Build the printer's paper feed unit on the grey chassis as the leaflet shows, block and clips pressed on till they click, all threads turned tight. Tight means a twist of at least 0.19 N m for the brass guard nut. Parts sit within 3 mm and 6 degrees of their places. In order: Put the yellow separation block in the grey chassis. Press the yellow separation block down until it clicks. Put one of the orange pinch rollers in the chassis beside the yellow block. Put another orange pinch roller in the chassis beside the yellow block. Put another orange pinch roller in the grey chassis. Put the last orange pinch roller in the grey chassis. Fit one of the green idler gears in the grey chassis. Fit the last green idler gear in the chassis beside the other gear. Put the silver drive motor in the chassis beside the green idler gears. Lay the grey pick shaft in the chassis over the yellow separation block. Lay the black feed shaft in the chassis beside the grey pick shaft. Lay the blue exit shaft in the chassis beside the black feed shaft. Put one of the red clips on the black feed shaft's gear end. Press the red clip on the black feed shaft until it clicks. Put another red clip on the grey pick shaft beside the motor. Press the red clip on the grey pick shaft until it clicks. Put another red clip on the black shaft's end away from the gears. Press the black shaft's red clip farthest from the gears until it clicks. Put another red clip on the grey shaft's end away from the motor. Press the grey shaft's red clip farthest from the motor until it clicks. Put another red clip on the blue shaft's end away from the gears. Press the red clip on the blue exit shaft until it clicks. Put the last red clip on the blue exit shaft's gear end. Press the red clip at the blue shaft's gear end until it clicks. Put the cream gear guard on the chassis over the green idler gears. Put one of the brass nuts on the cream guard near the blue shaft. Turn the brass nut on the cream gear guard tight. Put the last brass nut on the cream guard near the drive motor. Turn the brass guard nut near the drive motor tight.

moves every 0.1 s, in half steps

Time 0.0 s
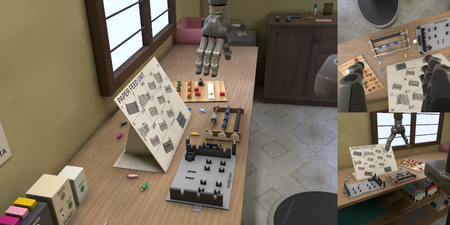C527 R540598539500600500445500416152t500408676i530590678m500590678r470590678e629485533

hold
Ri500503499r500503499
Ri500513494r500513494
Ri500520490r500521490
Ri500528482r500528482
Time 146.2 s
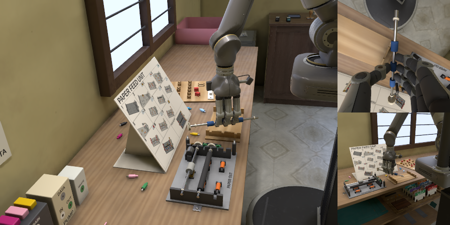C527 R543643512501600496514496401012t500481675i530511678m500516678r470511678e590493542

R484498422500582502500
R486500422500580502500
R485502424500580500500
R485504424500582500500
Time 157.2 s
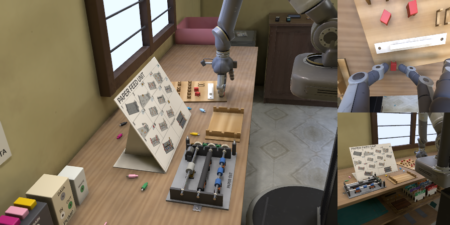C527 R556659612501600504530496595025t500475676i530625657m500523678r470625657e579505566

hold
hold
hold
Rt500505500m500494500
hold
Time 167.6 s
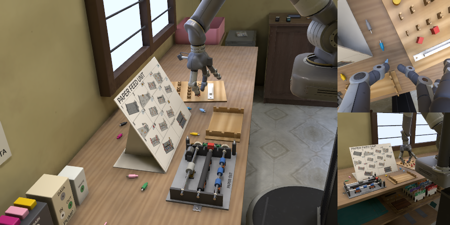C527 R527644589504600503560495580020t500477676i530624657m500520678r470623659e575503537

R497508619500514502500
R497512619500514502500
R498518599500512502500
R499526565502508502500
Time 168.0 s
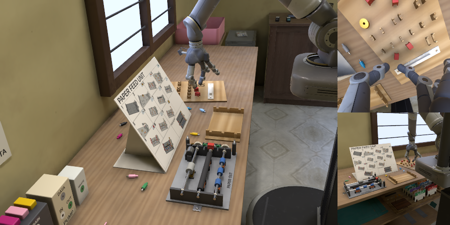C527 R527648613503600502567497574020t500477676i530624657m500520678r470623659e568511552

R499522530
R501508508
hold
R500500500
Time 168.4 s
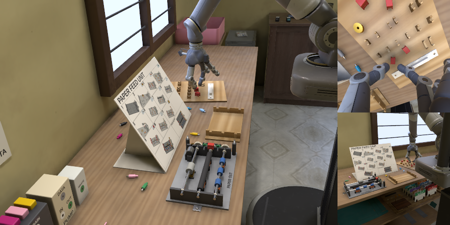C527 R527650615502600503568496574020t500477676i530624657m500520678r470623659e567513555

hold
R498506500t500498500m500503500
R500516498
R500528498
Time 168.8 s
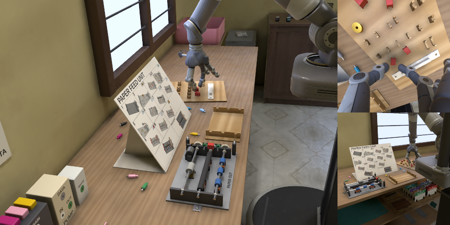C527 R526651615502600503568496574023t500476676i530624657m500522678r470623659e566514555

R500538500
R500538502
R500528500
R500516498
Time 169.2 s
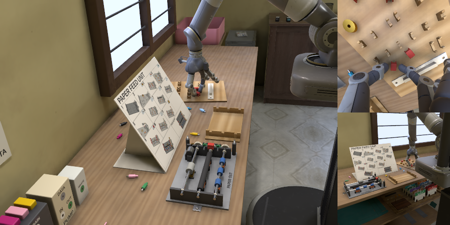C527 R526659615503600503567496574025t500475676i530624657m500523678r470623659e563518557

hold
hold
hold
Rt500506500m500495500r500502498
hold
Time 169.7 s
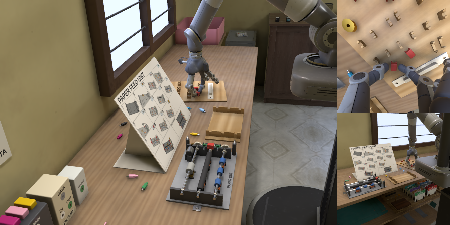C527 R526660615502600503568496574021t500477676i530624657m500521678r470622659e563518558

Rt500506500m500495500
Rt500506500m500494500
Rt500506500m500494500
Rt500502499m500497499
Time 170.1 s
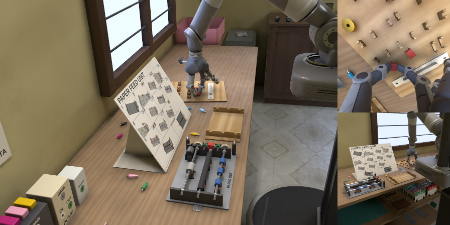C527 R526660615502600503568496574012t500482677i530624657m500517679r470622660e563518558

Rt500505497i500497503m500492496r500501499
Rt500509496i500494505m500486494r500497503
R500496500t500510496i500493506m500485494r500493506
R500488500t500510496i500492506m500485494r500491507
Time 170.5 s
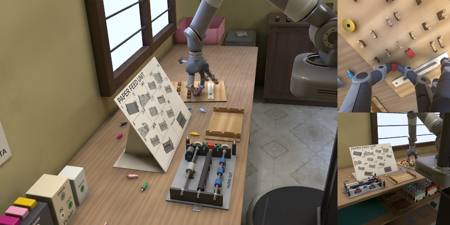C527 R526659615502600503568496574011t500482676i530619662m500516678r470618663e563518557

R500474500i500492506r500491506
R500460500i500492506r500493505
R500462500i500492505r500494504
R500480500i500492505r500492505
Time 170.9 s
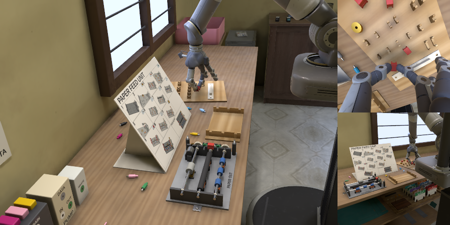C527 R526652615502600503568496574011t500483676i530609669m500516678r470609670e566514555

Ri500492505r500494503
Ri500492505r500496502
Ri500492505r500496502
R499494484498498500500i500493504r500495503
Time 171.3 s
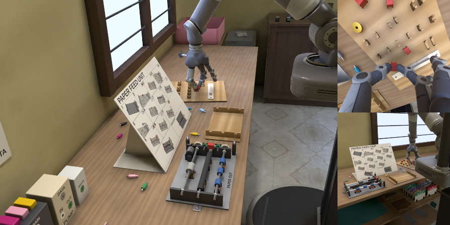C527 R526652615502600503567496574011t500483676i530600674m500516678r470602673e566514555

R498482457498494500500
R495470424500492500500
R492466395502488500500
R491472381500486498500
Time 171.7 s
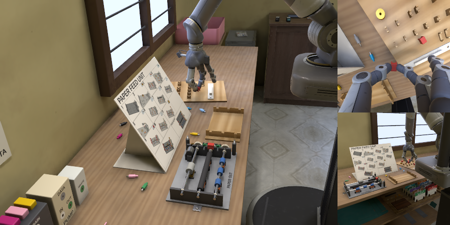C527 R525645596502600503561497579011t500483676i530597676m500516678r470598675e571507545

R492482377500486498500
R489490378500488500500
R492494377500488500500
R492496377498486498500
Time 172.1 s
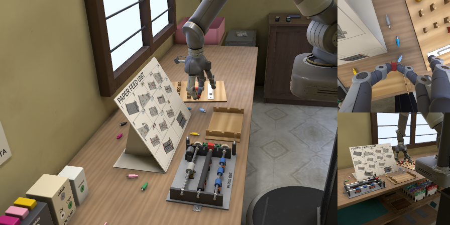C527 R523643568502600504553496585011t500483676i530597676m500516678r470598675e577502530

R492496377498486498500
R490498376500486500500
R490502374500486500500
R492504375498486500500
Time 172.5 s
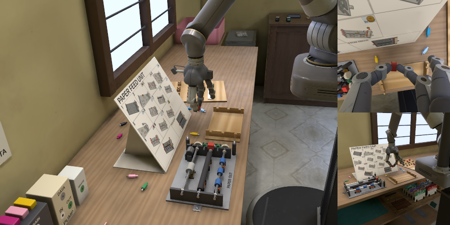C527 R521643544502600504545495589011t500483676i530597676m500516678r470598675e582501517

R490504376498486500500
R489504378500486500500
R490504376500486500500
R492502375498486500500
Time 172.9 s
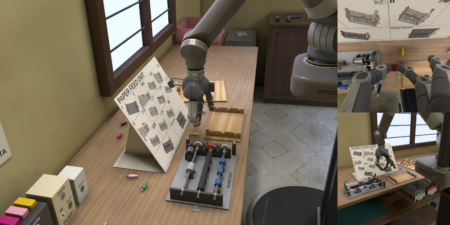C527 R519644512502600505534495594011t500483676i530597676m500516678r470598675e585503505

R492498377498488500500
R492502397500490502500
R496514430500494502500
R498516465498496500500
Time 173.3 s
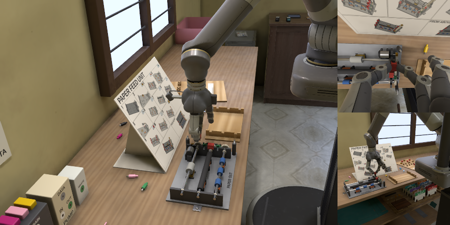C527 R517645493501600505528495596011t500483676i530597676m500516678r470598675e587507495

hold
R500500500
hold
hold
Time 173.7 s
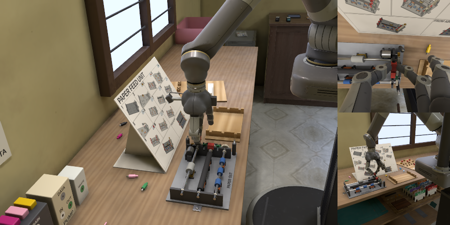C527 R517646492501600504527496596011t500483676i530597676m500516678r470598675e586507495

R498506502
R498512502502502500500
R500518500
R500520500
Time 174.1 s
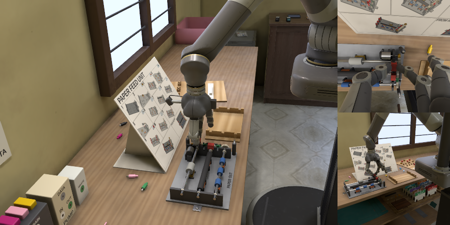C527 R517649492501600505528495596011t500483676i530597676m500516678r470598675e585509494

R502516502
R500510502
R500506500
hold
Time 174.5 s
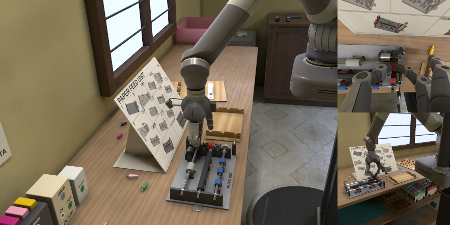C527 R517651492501600505528495596011t500483676i530597676m500516678r470598675e584510493

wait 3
Rt500505498m500492497
Rt500499500m500499500
Rt500498500m500501500
Rt500497500m500503500
Rm500503500
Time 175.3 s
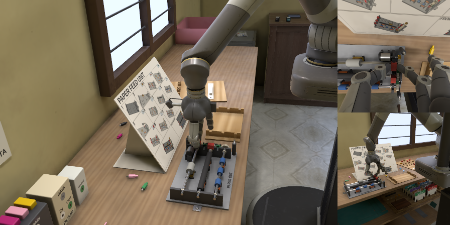C527 R517651492501600505528495596016t500480676i530597676m500519678r470598675e584510493

Rt500498500
Ri500508496r500507496
hold
Rr500507496
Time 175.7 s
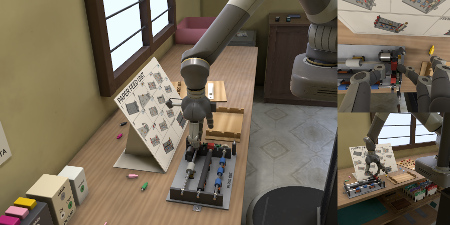C527 R517651492501600505528495596018t500478676i530603673m500520678r470604672e584510493

hold
hold
R500478500
R501462504502500500500
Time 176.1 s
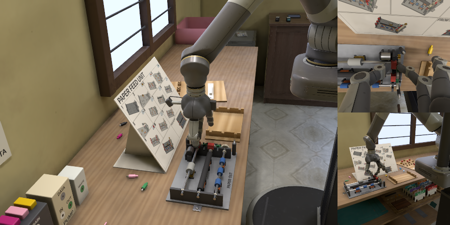C527 R517650492501600505528495596018t500478676i530604672m500520678r470606671e585509494

R508470522506500499500t500499500i500510493r500509494
R512492537509500497500i500512492r500513490
R506508525507500497500i500513491r500513490
R501518508i500511491r500511491
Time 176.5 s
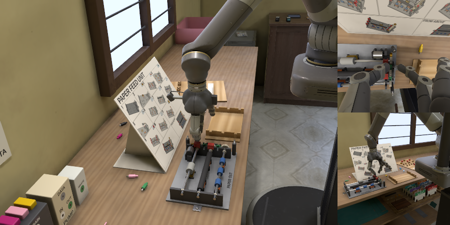C527 R519647497502599510527490596019t500478676i530617664m500520678r470618662e587508494

R500522500i500507494r500508494
R500522500
R501530504i500503497r500502498
R501534504t500496502i500505496
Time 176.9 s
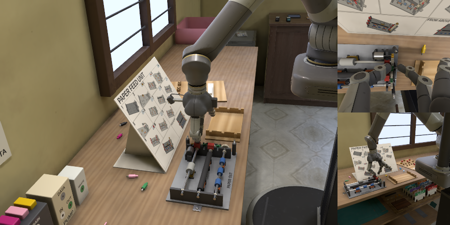C527 R518649496501600508527492596015t500482673i530619662m500520678r470624658e585509493

R503532507t500494503
Ri500503497
R502530511t500491506i500505496
Rt500490506
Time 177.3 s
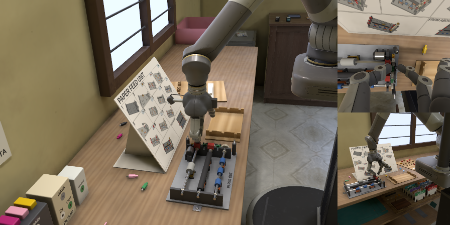C527 R518649496501600507527493596014t500483672i530620661m500520678r470624657e585509494

Rt500488507i500503497
Rt500487507i500504496
R503526509t500486507
R503504509t500485507i500503497
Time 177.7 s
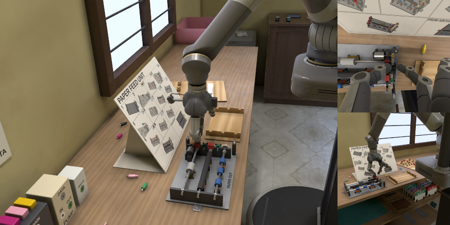C527 R518648497502600507527492596016t500480675i530621661m500520678r470624657e585509494

R504480513t500485506
R507462538504502499500
R514456572502504500500t500499500i500503497
R513474600500506500500t500507497i500503497
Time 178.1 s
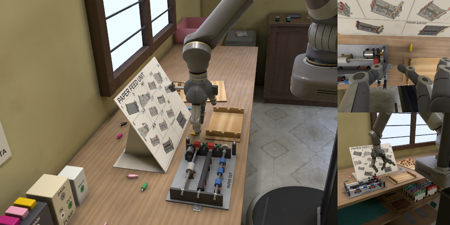C527 R521641508502600509529491595028t500469680i530619662m500520678r470624657e589503499

R506496613500508500500t500509496r500501500
R499506618500508500500i500506494
R497504619498506500500
R495502619498506500500
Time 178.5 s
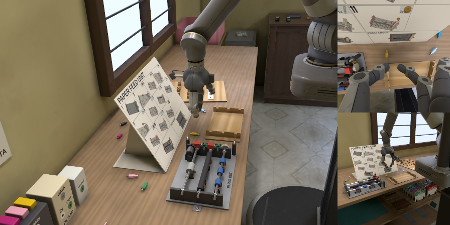C527 R520642535503600507534492594020t500477676i530618662m500520678r470625657e585501510

R493504619500508500500
R493504617500506500500
R491502618500506502500
R487502620500508502500
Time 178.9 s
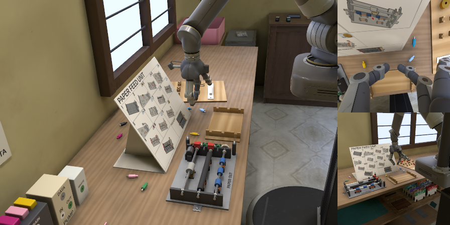C527 R518642561502600506539493592020t500477676i530619662m500520678r470625657e578502523

R481504616498506500500
R474506613498506500500
R469504614500506502500
R469502616500506502500
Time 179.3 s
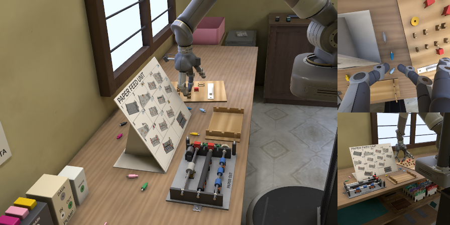C527 R512643587503600505544495590020t500477676i530619662m500520678r470625657e570508537

R469504614500506502500
R469506614500506502500
R469504614500506502500
R465506614500506502500
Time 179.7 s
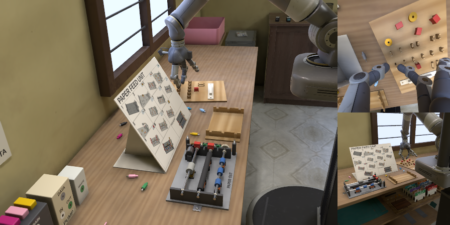C527 R505644613503600503548496588020t500477676i530619662m500520678r470625657e563517552

R462508611500506502500
R458512608500506502500
R457516602502506502500
R466524573502504502500
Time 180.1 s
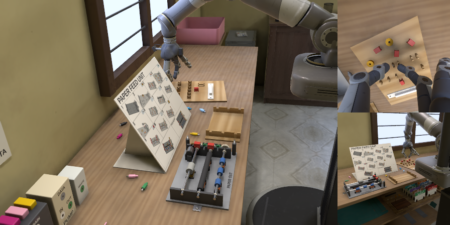C527 R496647636503600503552496586020t500477676i530619662m500520678r470625657e557533568

R478526541
R489516516
hold
hold
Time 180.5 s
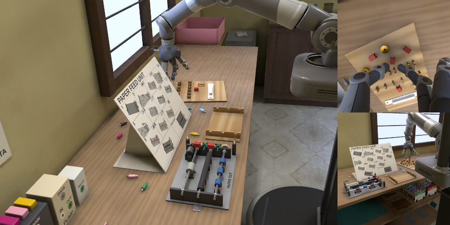C527 R494650640502600503552496586020t500477676i530619662m500520678r470625657e555540573

hold
R500512500500502502500t500498500m500503500
R500524500500504500500
R500534500
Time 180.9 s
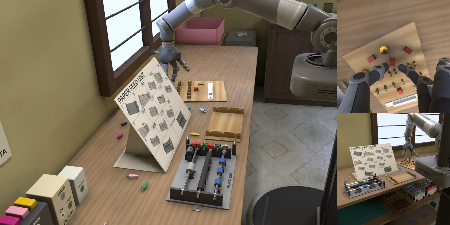C527 R494654640502600503553496585023t500476676i530619662m500522678r470625657e555541573

R496538497500502502500
R500534498
R502522500
R500510500500500500500
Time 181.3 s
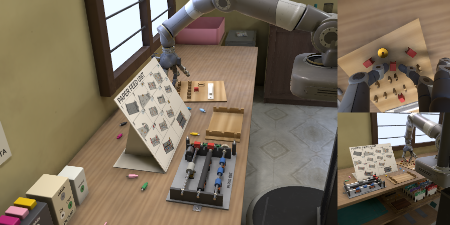C527 R494660639501600503554497584025t500475676i530619662m500523678r470625657e554545574

hold
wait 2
Rt500505500m500494500
hold
Rt500505500
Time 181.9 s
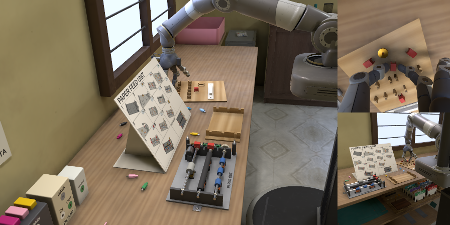C527 R494660639501600503554497584018t500478676i530619662m500519678r470625657e554545574

Rt500505500m500494500
Rt500505500m500494500
Rt500501499m500498499
Rt500504498i500505496m500493497r500499501
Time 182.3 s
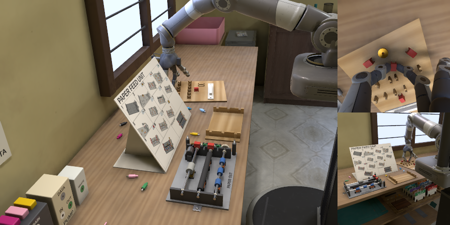C527 R494660639501600503554497584013t500480676i530619662m500517679r470625657e554545574

Rt500507496i500501499m500488494r500495504
Rt500510496i500496503m500485493r500492507
Ri500492506r500492506
R500496500i500493505m500486494r500492506
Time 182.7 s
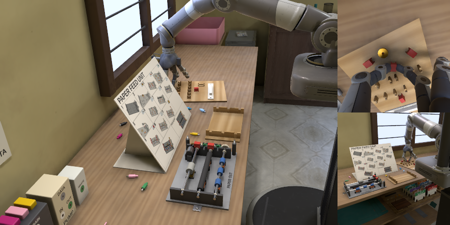C527 R494660639501600503554497584011t500481675i530613667m500515678r470618662e554545574

R500488500i500496503r500492506
R500474500r500492505
R500458500i500501499r500492505
R500460500r500492505
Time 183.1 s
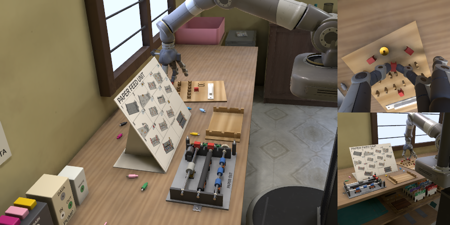C527 R494653639501600503554497584011t500481675i530608670m500515678r470607670e555542574

R500480500r500492505
Ri500497502r500492505
Ri500495503r500494503
hold
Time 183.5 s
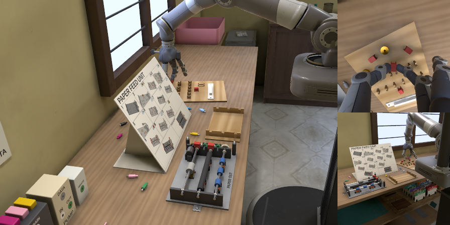C527 R494652639501600503554497584011t500481675i530605672m500515678r470599675e555541573

R509492485
R524484460500498500500i500498501r500497501
R537472427
R550466403500496500500
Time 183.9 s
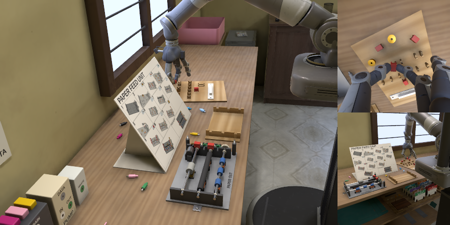C527 R499649631501600503553497585011t500481675i530602673m500515678r470596676e557531566

R550468389500496498500i500498501r500498501
R544480382500496498500
R538490377500494498500
R535494374498494498500
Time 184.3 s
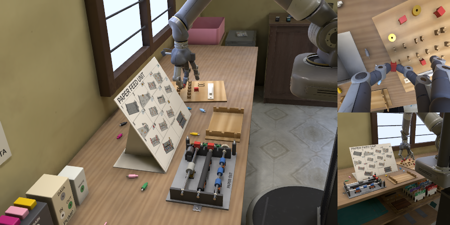C527 R510644601500600504549497587011t500481675i530601674m500515678r470595676e565514549

R533496374498496498500
R531498375500496498500
R531498375500494498500i500498501
R531496375498494498500
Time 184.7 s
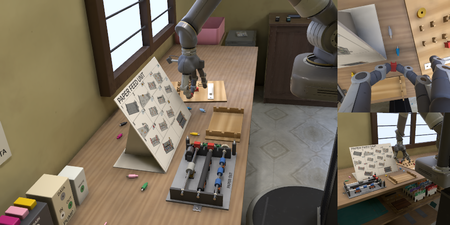C527 R517643573501600504546496589011t500481675i530600674m500515678r470595677e573505534

R531496375498496500500
R533498376498496500500
R533498374498494498500
R531498375500494498500
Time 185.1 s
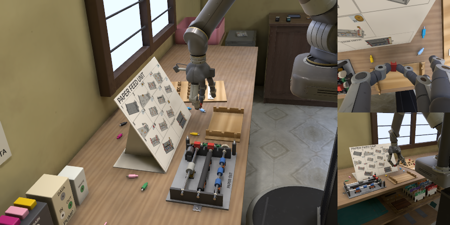C527 R524643545501600503543497590011t500481675i530599675m500515678r470595677e582499521

R525498374500494500500
R517498373500494500500
R507500373498494498500
R496502373498494500500
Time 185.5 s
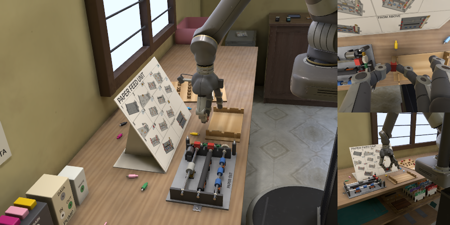C527 R527642520501600504539496592011t500481675i530599675m500515678r470595677e590498508

R490504372498496500500
R490504372500494500500
R490504372500494500500
R491502370498494500500
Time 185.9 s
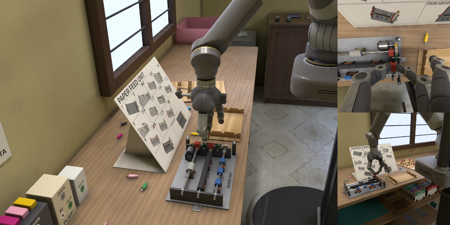C527 R525644488501600504535496594011t500481675i530599675m500515678r470595677e593503495

R488502372498494500500
R489504372500494502500
R489504372500494502500
R486502374498494500500
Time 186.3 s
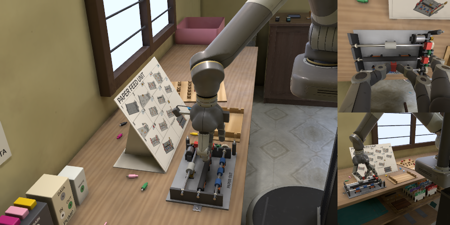C527 R522644458501600505530495595011t500481675i530599675m500515678r470595677e594511482

R478502376498496500500
R463502379
R461506402
R471516438
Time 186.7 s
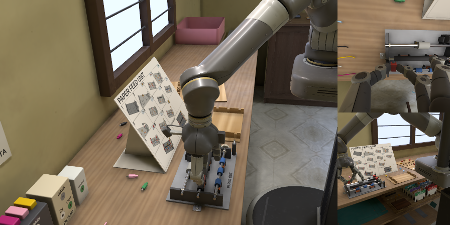C527 R515645434501600505529495595011t500481675i530599675m500515678r470594677e590525472

R483518471
R494508491
hold
R500498502
